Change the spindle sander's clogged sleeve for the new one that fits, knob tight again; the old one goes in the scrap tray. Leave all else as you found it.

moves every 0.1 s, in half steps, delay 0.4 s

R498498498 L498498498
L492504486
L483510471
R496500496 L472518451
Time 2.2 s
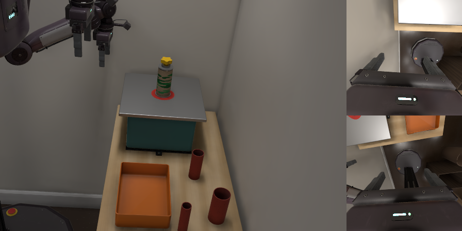C533 R443618512500600500497500400110e420505449 L446671603500600500497500400110e376644554

L464526433e429480475
L459530425e417472481
L457530425e416466493
L457532425e418464501
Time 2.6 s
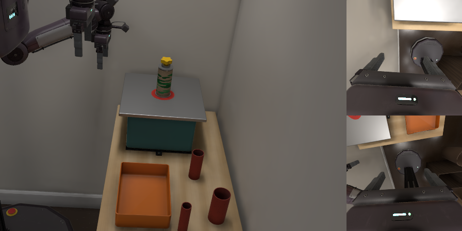C533 R444618512500600500497500400110e420505449 L443673597500600500497500400110e370643550

L459534425
L461530427
L461528429
L468524441
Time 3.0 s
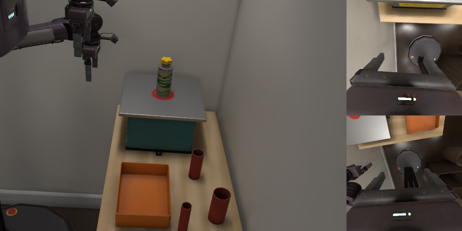C533 R443618511500600500497500400110e420505449 L435679583500600500497500400110e355638548

L476516457
L487508474
L494504490
hold
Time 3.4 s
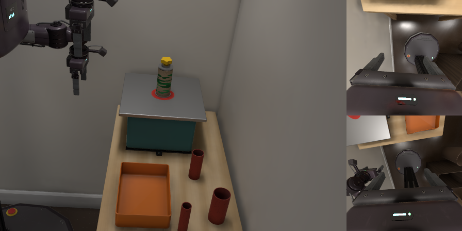C533 R443618511500600500497500400110e420505449 L427686567500600500497500400110e340629551

hold
hold
hold
hold
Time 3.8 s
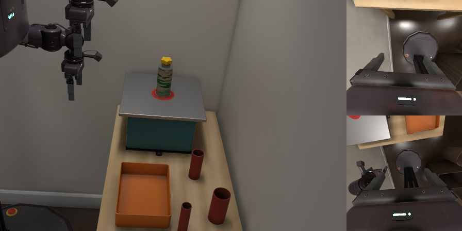C533 R443618512500600500497500400110e420505449 L424688563500600500497500400110e335625554

L498496498
hold
hold
hold
B501500504
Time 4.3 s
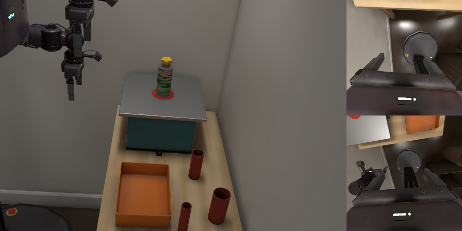C533 R443618511500600500497500400110e420505449 L424688563500600500497500400110e335625554

B502499513
B504499527
B507498540
B509498551
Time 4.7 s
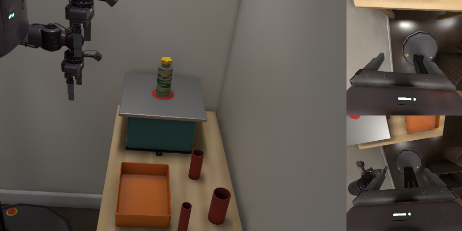C533 R443618512500600500497500400110e420505449 L424688563500600500497500400110e335625554

B510497560
B511497567
B512497571
B513497573
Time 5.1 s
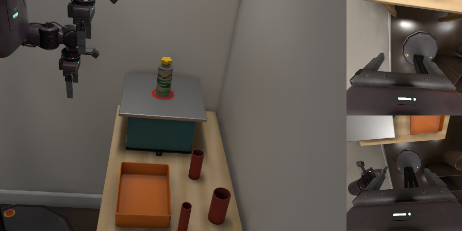C533 R444618518500600500507500400110e426505453 L420688568500600500506500400110e333625551

B513497573
B512497571
B511498566
B509498557
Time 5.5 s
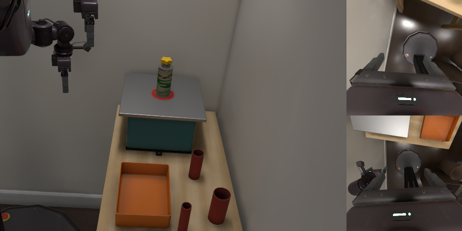C533 R444618532500600500527500404110e439505464 L411688576500600500527500404110e329625542

B508498548
B506498537
B504499524
B502499510
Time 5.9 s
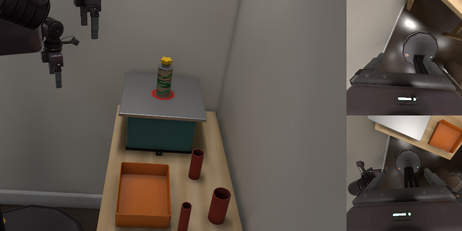C533 R441618547500600500547500412110e450505480 L399688582500600500547500412110e326625531

hold
hold
hold
hold
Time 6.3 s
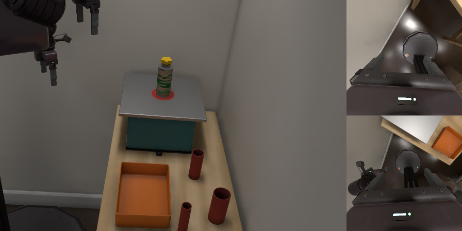C533 R439618553500600500555500417110e455505489 L393688584500600500555500417110e326625525

hold
R510502500500524500497
R520504503500550500492
R532506507500574500500
R540510509500592500486
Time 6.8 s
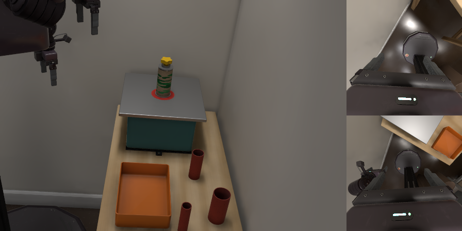C533 R439618553500600500555500417110e455505489 L393688584500600500555500416110e326625525

R542512507500598500500
R542510509502600500495
R540508509502602498500e532522505
R538508509500602498495e528522507
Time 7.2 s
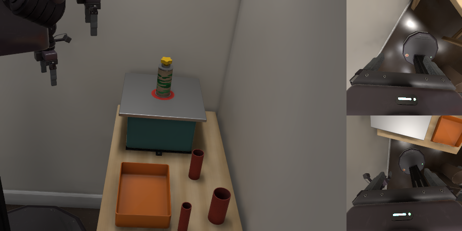C533 R443619554500600499524500403108e460507490 L393688584500600500555500416110e326625525

R536508509500602500500e532526505
R534508507500596500497
R530506505500582500500
R526506505500570500500
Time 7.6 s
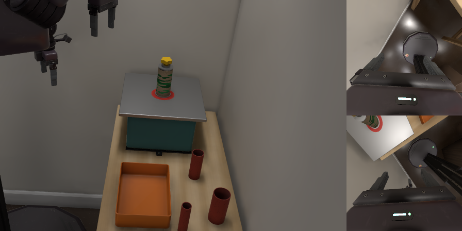C533 R454622557500600500442500419086e470514491 L394688584500600500555500417110e326625525

R532508507500574498500
R540510511500584498495
R546510510502594500500
R548510510502600500497e524530503
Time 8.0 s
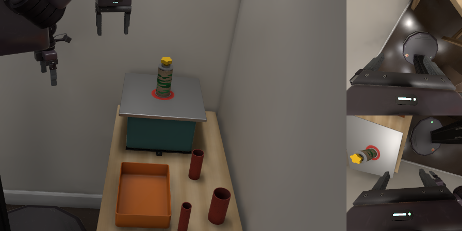C533 R461624559499600500403499474083e476520492 L393688584500600500555500417110e326625525

R546512510500600500500e518528507
R544512510500602500497
R544510510500602500500
R546510510500600500500
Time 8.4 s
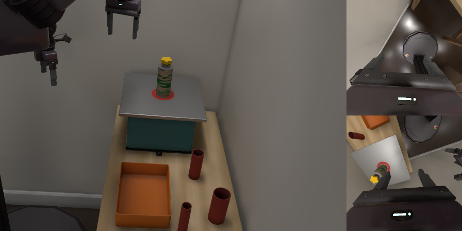C533 R470626561499600500408499539075e482526492 L393688584500600500555500417110e326625525

R546510510500592498500
R542510509500582498500
R532508507500574500500e506522510
R526506507500572500500
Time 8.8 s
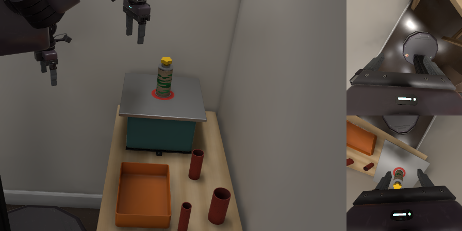C533 R480629564499600500453500588072e486532493 L393688584500600500555500417110e326625525

R528506507500582500500
R534508507500596500500e504520510
R538508507500602500500e498514514
R538508509500602500500e499518516
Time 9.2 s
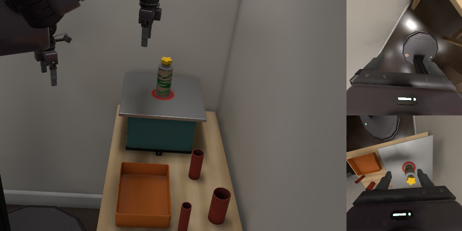C533 R489631566500600500516500599072e489539494 L394688584500600500555500417110e326625525

R538510509500602500500e497516518
R540510509500600498500e499520518
R540508509500598498500e495516520
R538508509500590500500e493516520
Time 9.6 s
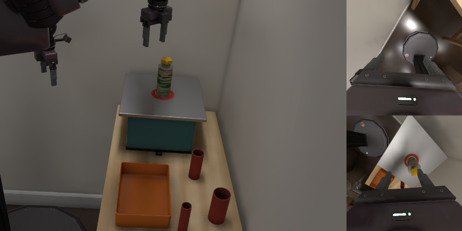C533 R497633568500600500576500565072e490543496 L393688584500600500555500417110e326625525

R528506507500570500500
R516504503500546500500
R508500500502522500500
R502500498502506500500
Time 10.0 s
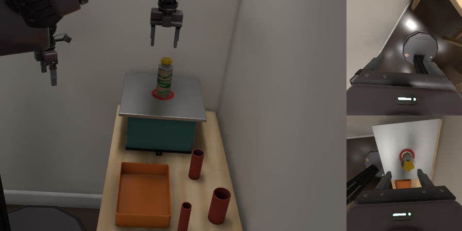C533 R506635570500600500600500494072e489546500 L394688584500600500555500416110e326625525

R500498496
R498498496500500498500
hold
R498498498
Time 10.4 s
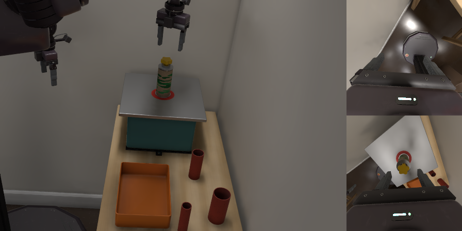C533 R511637572499600500590501457072e489550502 L393688584500600500555500416110e326625525

hold
hold
R498498496
R498496494
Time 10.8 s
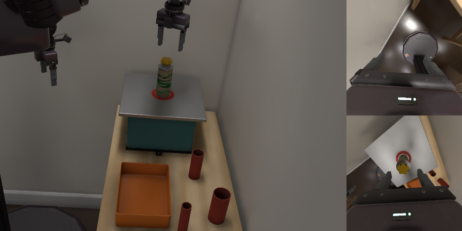C533 R511637572500600500590500457072e489550502 L393688584500600500555500417110e326625525

hold
hold
hold
R494516494500520500492e498502504
R490532492500538500486e502510502
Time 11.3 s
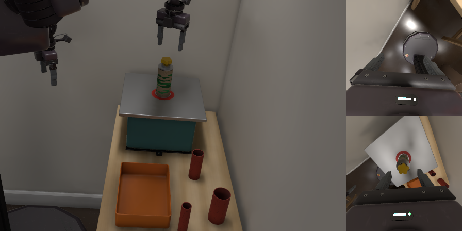C533 R511636571500600500590500457072e490549501 L393688584500600500555500416110e326625525

R490536492500544500500e508524500
R492536492500544502481e510532500
R496538492500542500500e508530500
R496538494500536500495
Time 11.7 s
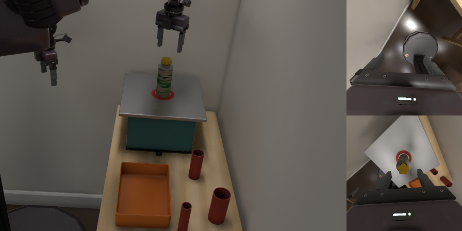C533 R510639571500600500586500448072e490549501 L393688584500600500555500417110e326625525

R496534496500530500500
R498528498500526500500
R498516498502514500500
R498504498502504500480
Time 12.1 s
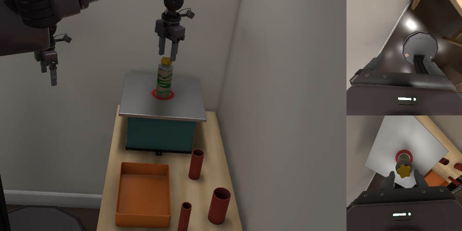C533 R509647570500600500565500424050e491555501 L394688584500600500555500416110e326625525

hold
hold
hold
hold
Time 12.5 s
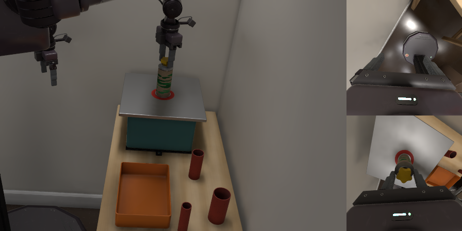C533 R508652570500600500552500415043e492560501 L394688584500600500555500417110e326625525

hold
R498498498500450500500
R498498498500400500500e488474510
R498498498500384500500
R498498498500382500500
R498498498500382500500
R498498498500382500500
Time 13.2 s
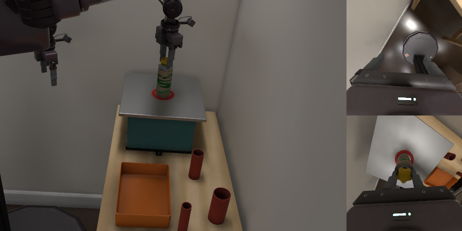C533 R508652570500600500564500424038e492559501 L394688584500600500555500417110e326625525

R498498498500382500500e492488504
R498498498502382500500e498498502
R496498498502382500500e498498502
R496498498502382500500e498498502
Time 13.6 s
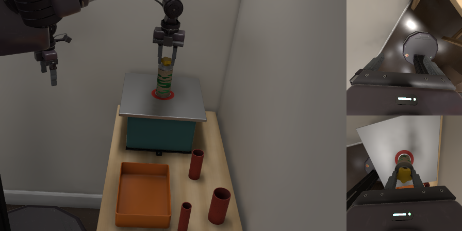C533 R509652570500600500599500513038e489551503 L394688584500600500555500416110e326625525

R496498498502382500500e500502502
R496498498500382500500e502504498
R496498496500382500500e502506500
R496498496500382500500e500504502
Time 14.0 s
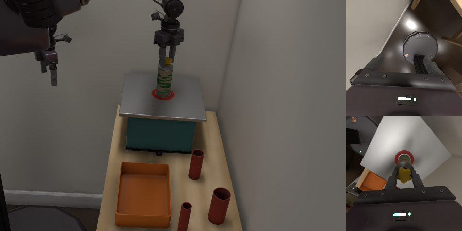C533 R509652570500600500561500579038e488550504 L394688584500600500555500417110e326625525

R496498496500382502500e498500502
R496498496500382502500e500504502
R496498496500382502500e500502500
R496498496500382502500e500504500
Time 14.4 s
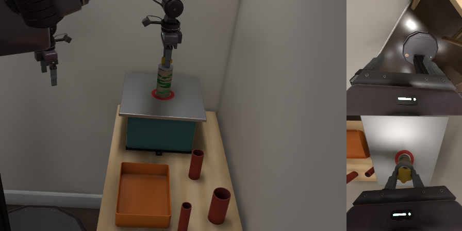C533 R509652570500600500476500597038e488550504 L394688584500600500555500416110e326625525

R496498496500382502500e500504500
R498498496500382502500e498500502
R498498496500382500500e498502504
R498498496500382500500e500506502
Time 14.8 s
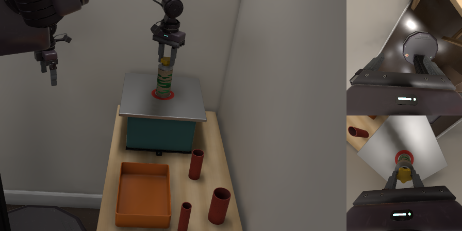C533 R509652570500600500405500531038e488550504 L394688584500600500555500417110e326625525

R498498496500382500500
R498498496500390500510
R498498496500422500508
R498498496500458500500
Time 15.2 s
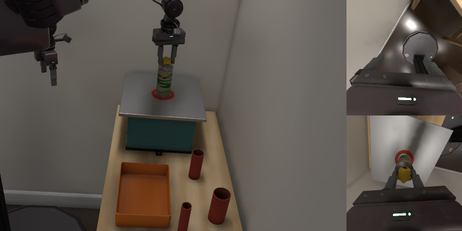C533 R509652570500600500416500445038e488550503 L393688584500600500555500417110e326625525

R498498496500482500500
hold
hold
hold
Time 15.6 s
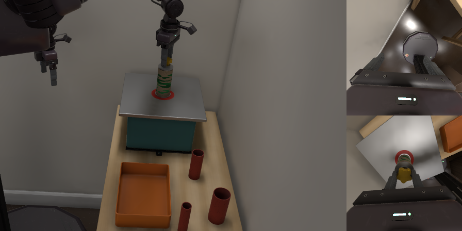C533 R508652570500600500467500406038e486547505 L393688584500600500555500417110e326625525

hold
hold
R500498498
hold
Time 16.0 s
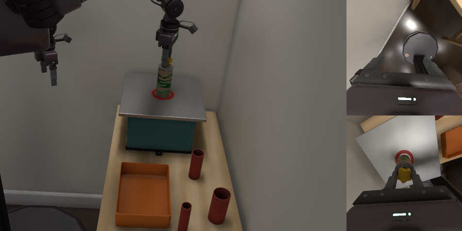C533 R508652570500600500475500403047e486546505 L394688584500600500555500416110e326625525

hold
R498498498500546500500e514528498
R498498498500594500500
R502500496500610500500
R502498496500610500500
R498498498500610500500
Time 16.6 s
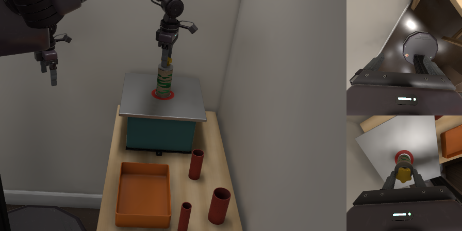C533 R508652570500600500470500404046e487548504 L393688584500600500555500417110e326625525

R498498498500610500500
R498500498500610500500
R498500498500610500500
R498498496500610500500e504520500
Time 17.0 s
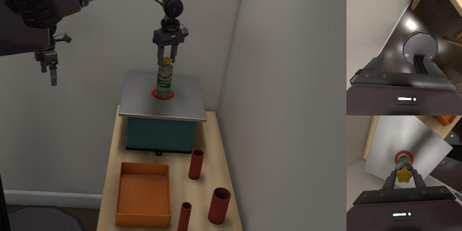C533 R509652570500600500410500457046e491555502 L394688584500600500555500416110e326625525

R498498496500610500500e500506502
R498498498500610500500e496498506
R498498498500610500500e496500506
R498498498500610500500e498502504
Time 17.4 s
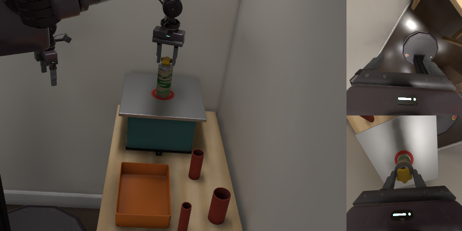C533 R508652570500600500404500529046e492560501 L393688584500600500555500417110e326625525

R498498498500612500500e498502504
R500498498500612500500e498502504
R500500498500610500500e498504504
R498500498500610500500e498504504
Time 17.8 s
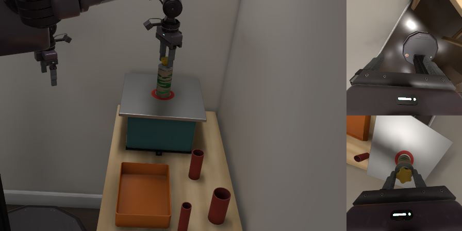C533 R508652570500600500457500590046e493560501 L394688584500600500555500417110e326625525

R498498496500610500500e498498502
R498498496500610500500e498502504
R498498498500610500500e498504504
R498500498500612500500e496500506
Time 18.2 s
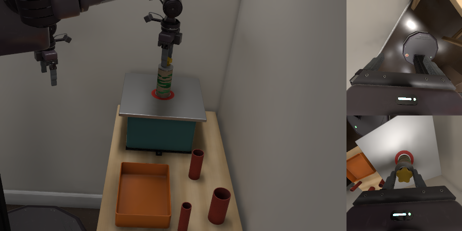C533 R509652570500600500539500592046e493560501 L394688584500600500555500416110e326625525

R498498498500612500500e496498506
R498498498500610500500e498504504
R500498496500604500483e498502504
R500498496500574500500
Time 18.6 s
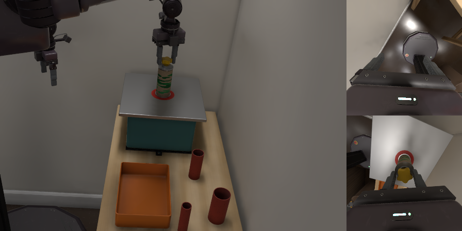C533 R508652570500600500598500522046e493560501 L393688584500600500555500417110e326625525

R498498498500540500500
R498500496500518500500
hold
R498498498
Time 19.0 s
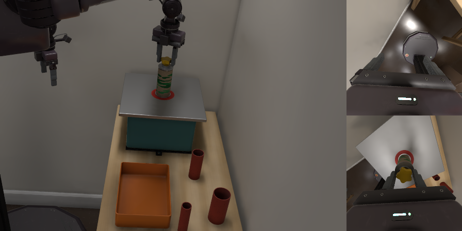C533 R508652570500600500588500452046e493560501 L393688584500600500555500417110e326625525

hold
hold
hold
R498498498500452500500
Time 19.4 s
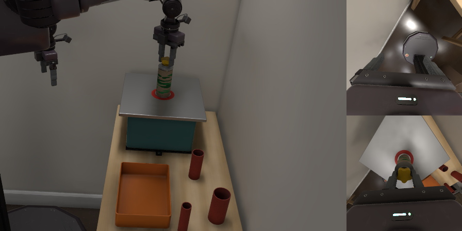C533 R509652570500600500577500436038e493561501 L394688584500600500555500416110e326625525

R498498498500404500500e490474508
R498498498500388500500
R498498498500386500500
R498498498500386500500
R498498498500388500500
R496498498500388500500
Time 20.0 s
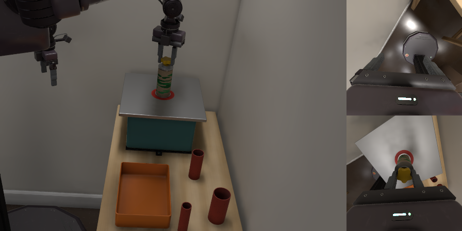C533 R509652570500600500597500478038e492558501 L394688584500600500555500417110e326625525

R496498498500386500500e494494506
R496498498500386500500e500506502
R496498498500386500500e500506502
R496498496500386500500e498502504
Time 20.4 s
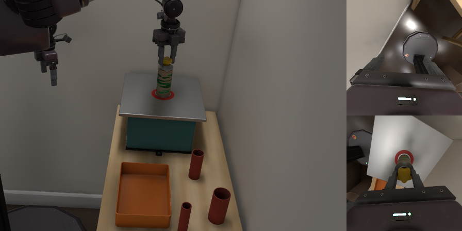C533 R509652570500600500581500559038e490553503 L394688584500600500555500417110e326625525

R496498496500388500500e498500504
R496498496500388500500e500506504
R496498496500386500500e498504506
R496498496500386500500e498502504
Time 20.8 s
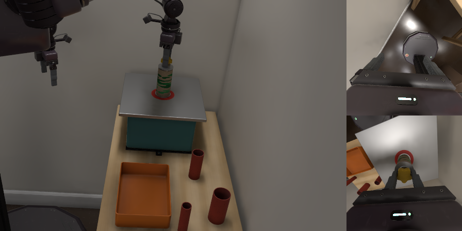C533 R509652570500600500507500600038e489552503 L394688584500600500555500417110e326625525

R496498496500388500500e498502504
R496498496500388500500e498504504
R496498496500386500500e498504504
R498498496500386500500e498502504
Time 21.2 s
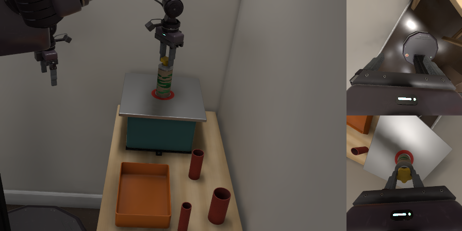C533 R509652570500600500422500562038e489551503 L394688584500600500555500417110e326625525

R498498496500386500500e500504502
R498498496500386500500e500504502
R498498496500388500500e498502502
R498498496500388500500e496496502
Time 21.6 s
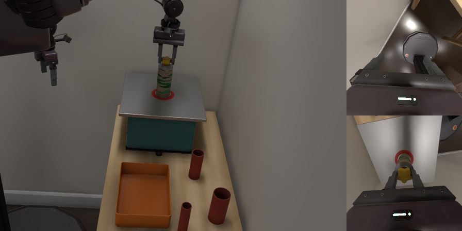C533 R509652570500600500400500492038e489551503 L394688584500600500555500417110e326625525

R498498496500392500510
R498498496500424500509
R498498496500458500500
R498498496500482500500
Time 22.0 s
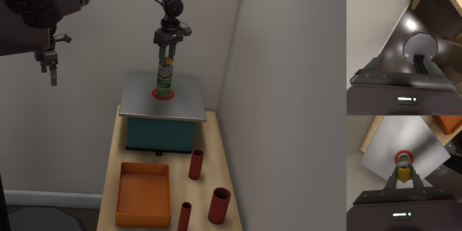C533 R508652570500600500441500419038e489551503 L393688584500600500555500417110e326625525

hold
hold
hold
hold
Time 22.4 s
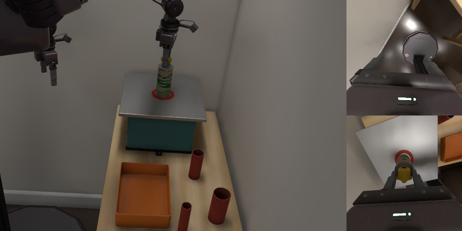C533 R508652570500600500487500401047e488548504 L393688584500600500555500416110e326625525

hold
R500498498500548500500
R500498498500596500500
R500500498500614500500
R500500496500614500500
R498498498500614498500
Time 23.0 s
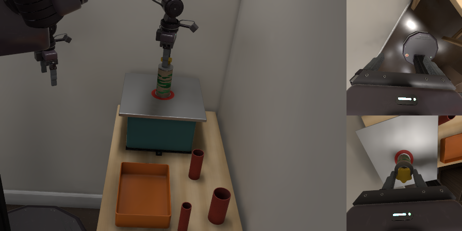C533 R508652570500600500487500401047e487548504 L394688584500600500555500417110e326625525

R498498496500614498500
R498498498500612500500
R500498498500612500500e504522500
R500500496500614500500e502512500
